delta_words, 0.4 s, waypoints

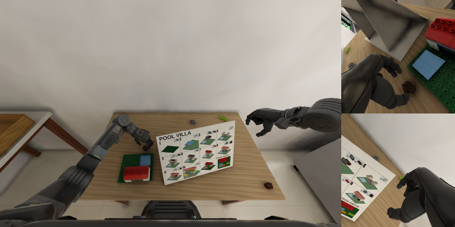R 369 418 298, 0 100 0, -26 0 97, 32, tips 15 15 125, 15 79 126, 6 44 75, -10 40 66, -22 39 59. L -169 672 349, 0 100 0, -97 0 22, 48, tips 15 -15 125, 24 -78 125, 6 -78 125, -10 -40 66, -22 -39 59. Base. Head 0 47. Camera 729, 0 73 68, 100 0 0

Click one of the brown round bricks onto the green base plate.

R right 0 close 1t500500500i500499500m500500500r500500500l500500499 L left 2 down 40 cw 1t500500500i500500500m500500500r500500500l500500499 B500500500
